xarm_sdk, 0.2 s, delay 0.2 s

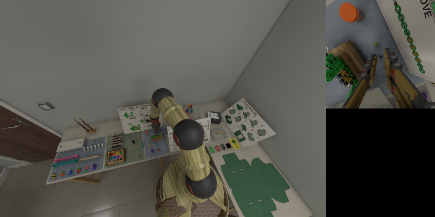R 571 60 39, 0 0 -100, 85 -53 0, 16. Base. Camera 52 168 1107, 57 -21 -79, -33 -94 0
arm.set_servo_cartesian([570.9, 60.0, 39.4, -179.9, 0.3, 58.1])
arm.set_gripper_position(104)
base.move(0.0, 0.0, 0.0)

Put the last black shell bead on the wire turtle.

arm.set_servo_cartesian([571.1, 59.7, 37.8, -179.9, 0.4, 58.1])
base.move(0.2, 0.1, 0.0)
